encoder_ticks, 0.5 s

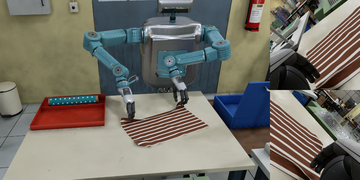R joints 111 62 -124 107 50 -36 59, 559 -305 45, 9 1 -100, 98 18 9, 36, tips 15 21 125, 21 73 126, 4 73 125. L joints 97 -1 -105 102 52 -102 128, 458 -26 45, 8 3 -100, -91 -41 -9, 35, tips 15 -22 125, 21 -72 125, 4 -72 125. Torso joints 272. Base. Camera 1532 -347 685, -89 6 -46, 8 100 -2
3316,2755,642,3268,2620,1633,2717,36,15,21,125,21,73,126,4,73,125,3149,2036,852,3204,2636,886,3510,35,15,-22,125,21,-72,125,4,-72,125,272,0,0,2048

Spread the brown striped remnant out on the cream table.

3284,2747,649,3255,2587,1646,2741,36,15,21,125,21,72,126,4,73,126,3132,2037,837,3196,2617,897,3513,35,15,-21,125,21,-72,125,4,-72,125,272,0,0,2048
